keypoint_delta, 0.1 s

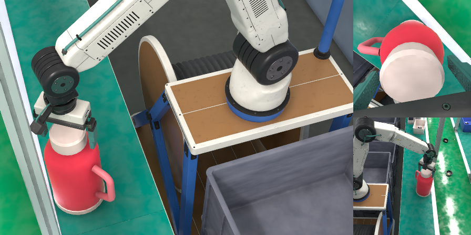R -223 1106 807, 0 100 0, -96 0 26, 110. Camera 1357, 2 79 62, 100 -2 0

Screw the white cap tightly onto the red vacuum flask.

R500496500500499500500499500
